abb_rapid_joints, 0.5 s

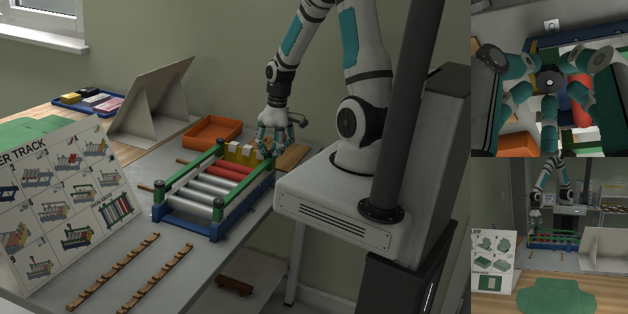R joints 30 21 127 0 33 -66, 416 -207 125, 0 0 -100, 82 57 0, 37, tips 0 -26 147, 25 -8 147, 16 21 146, -16 21 146, -25 -8 147. Torso joints 692. Base. Camera -289 1046 756, 51 -75 -42, -81 -58 7
MoveAbsJ [30.3,20.5,126.8,0.3,32.7,-65.5], vmax, fine, tool0;
g_MoveTo 36.9;
Set_thumb [0.0,-26.4,146.7];
Set_index [25.1,-8.1,146.7];
Set_middle [15.8,21.1,146.2];
Set_ring [-15.9,21.4,146.3];
Set_little [-24.9,-7.7,146.5];
Set_torso [691.8];
Set_base [0.0,0.0,0.0];

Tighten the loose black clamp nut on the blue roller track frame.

MoveAbsJ [30.1,20.7,126.6,-0.2,33.0,-125.1], vmax, fine, tool0;
g_MoveTo 36.7;
Set_thumb [0.0,-26.1,146.4];
Set_index [24.8,-8.0,146.8];
Set_middle [15.9,21.2,146.2];
Set_ring [-15.9,21.5,146.2];
Set_little [-24.4,-7.5,146.4];
Set_base [0.0,-0.1,0.0];
